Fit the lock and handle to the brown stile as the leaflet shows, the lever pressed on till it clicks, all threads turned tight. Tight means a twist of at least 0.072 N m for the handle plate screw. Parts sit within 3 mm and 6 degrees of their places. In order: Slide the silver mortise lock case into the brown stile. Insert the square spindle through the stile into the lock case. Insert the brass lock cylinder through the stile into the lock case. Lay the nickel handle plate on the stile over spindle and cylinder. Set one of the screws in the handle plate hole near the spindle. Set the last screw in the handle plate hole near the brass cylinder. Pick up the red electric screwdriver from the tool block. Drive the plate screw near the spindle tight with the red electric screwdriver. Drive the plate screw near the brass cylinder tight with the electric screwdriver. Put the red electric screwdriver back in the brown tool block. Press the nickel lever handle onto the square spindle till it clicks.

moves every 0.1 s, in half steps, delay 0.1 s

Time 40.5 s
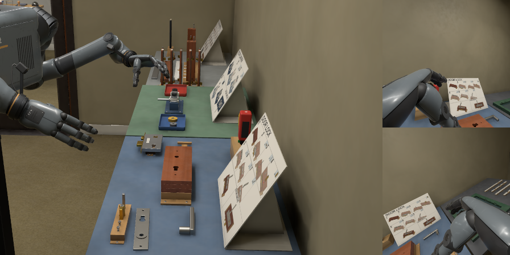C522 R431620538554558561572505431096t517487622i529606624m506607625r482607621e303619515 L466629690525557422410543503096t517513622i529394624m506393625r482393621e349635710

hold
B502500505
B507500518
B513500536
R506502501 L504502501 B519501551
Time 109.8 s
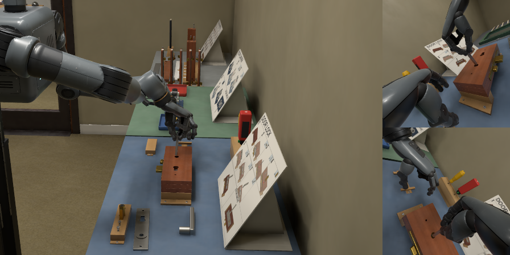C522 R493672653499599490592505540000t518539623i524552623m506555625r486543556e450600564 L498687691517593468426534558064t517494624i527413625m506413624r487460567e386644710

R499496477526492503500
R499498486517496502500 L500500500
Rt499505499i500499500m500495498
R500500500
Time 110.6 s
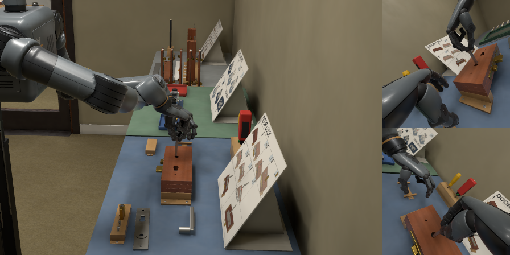C522 R493672651503600503590496544000t518538623i524552624m506555625r486543556e448602554 L498687691517593468426534558064t517494624i527413625m506413624r487460567e386644710

R496504500510496490500
hold
hold
hold
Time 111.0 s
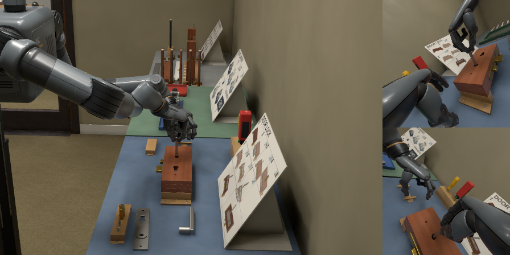C522 R493672651506600506589492544000t518538623i524552624m506555625r486543556e447604551 L498687691517593468426534558064t517494624i527413625m506413624r487460567e386644710

R502504501500494500500
R503510499499486502500
R502516496
R501518498500496500500
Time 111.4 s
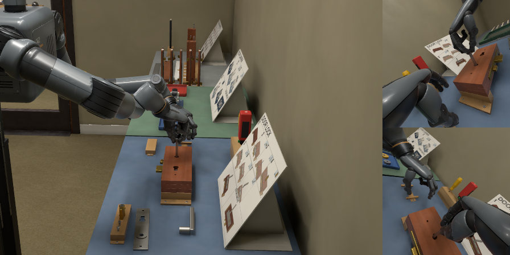C522 R493675651505600506586493550000t518538623i524552624m506555625r486543556e447604551 L498687691517593468426534558064t517494624i527413625m506413624r487460567e386644710

R497516501
R500512500
R500510500
R500508500
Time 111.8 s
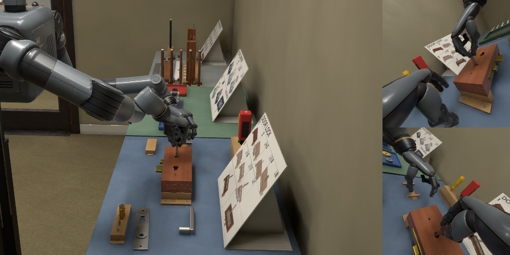C522 R493678651505600506586493551000t518538623i524552624m506555625r486543556e446606552 L498687691517593468426534558064t517494624i527413625m506413624r487460567e386644710

R498506499
hold
hold
hold
R500508500
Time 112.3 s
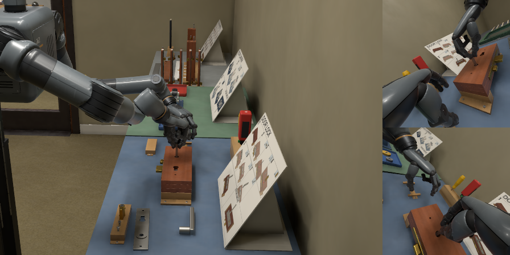C522 R493678651505600506586493551000t518538623i524552624m506555625r486543556e446607552 L498687691517593468426534558064t517494624i527413625m506413624r487460567e386644710

R500518500
R500522500
R500520500e497506505
R500512500e500500504
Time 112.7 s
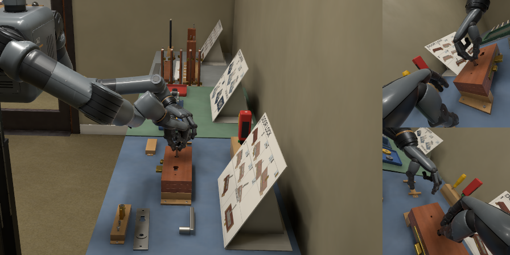C522 R493683651505600506586493551000t518538623i524552624m506555625r486543556e445609553 L498687691517593468426534558064t517494624i527413625m506413624r487460567e386644710

hold
R498500499
hold
Rt499504498m500496498
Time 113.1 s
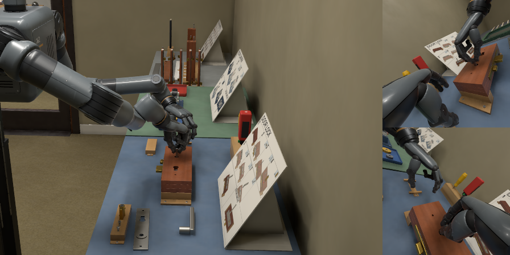C522 R493683651505600506586492551000t518538623i524552624m506555625r486543556e445609553 L498687691517593468426534558064t517494624i527413625m506413624r487460567e386644710

Rt500501500i500499500m500499500
Rt500499500i500501500m500501500
Rt500499500i500502500
Rt500498500i500503500m500502500
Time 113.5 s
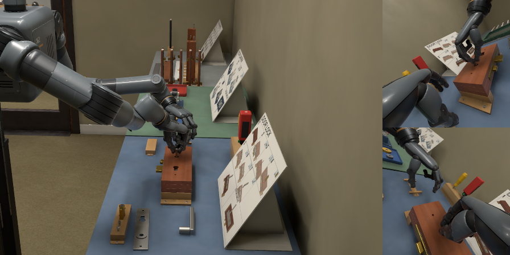C522 R493683651505600506586492551001t518537624i524552624m506556625r486543556e445609553 L498687691517593468426534558064t517494624i527413625m506413624r487460567e386644710

Rt500498500i500503500m500502500
Rt500494500i501507501m500506500r500499502
Rt500490500i501511501m500510500r500499505
Rt499492500i501510501r500497507
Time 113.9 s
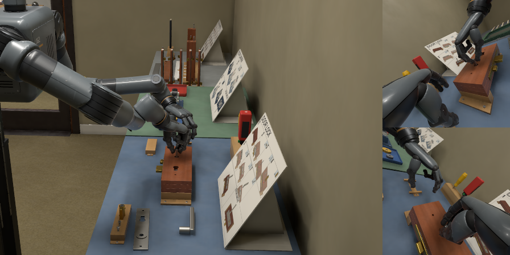C522 R493683651505600506586492551009t518533624i524558624m506560625r487542557e445609553 L498687691517593468426534558064t517494624i527413625m506413624r487460567e386644710

Ri501507500r500498507
Rr500499505
Rr500500503
Rr500500502
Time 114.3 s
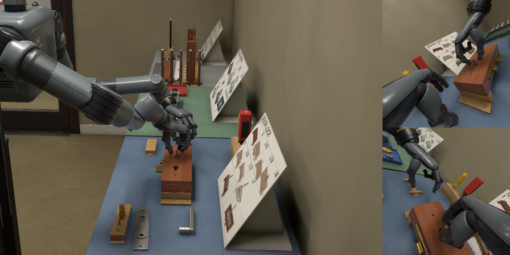C522 R493683651505600506586492551024t517527624i525567625m506567625r487540566e445609553 L498687691517593468426534558064t517494624i527413625m506413624r487460567e386644710

hold
hold
R496480491500506500500t500498500i500502500m500502499
R489464478499512502500
R479474455498522504500t500494500i501505500m500505500
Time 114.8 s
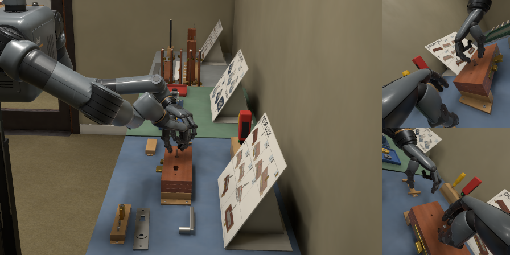C522 R492679649505600506588493547026t517525624i525568625m506569624r487540566e445607550 L498687691517593468426534558064t517494624i527413625m506413624r487460567e386644710

R468492433496532503500t500498500i500502500m500502500e486502454
R462500415496534503500t500496500i500504500m500504500e480502444
R458500406497530505500m500502500
R455502403497528505500
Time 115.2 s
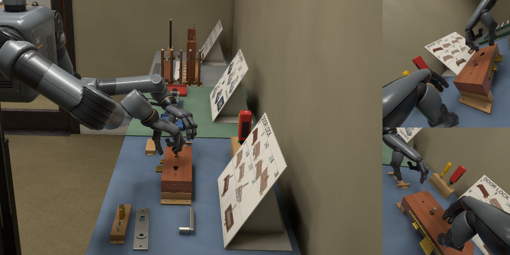C522 R482678629503600503597496522035t516521624i526573625m506573624r487540566e440608537 L498687691517593468426534558064t517494624i527413625m506413624r487460567e386644710

R453504402497526505500e461498429
R453506402498522504500e459490430
R453510402496520503500e453488431
R454514404496516503500e448488433
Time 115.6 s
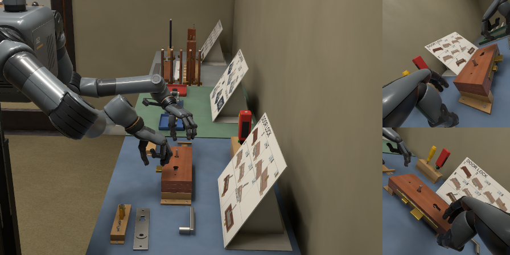C522 R473679610502600501600498508036t516521624i526573625m506573625r487540566e431607521 L498687691517593468426534558064t517494624i527413625m506413624r487460567e386644710

R456518405498512504500e445480434
R456520405e440474435
R455522407499504502500e434468437
R455522407499504502500e432466445
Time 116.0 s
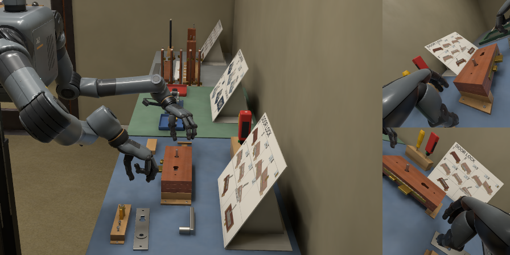C522 R463683589501600500600499501036t516521624i526573625m506573625r487540566e417601507 L498687691517593468426534558064t517494624i527413625m506413624r487460567e386644710

R456522410499504502500e433464452
R462520420500504500500e441464461
R471516436
R483510464
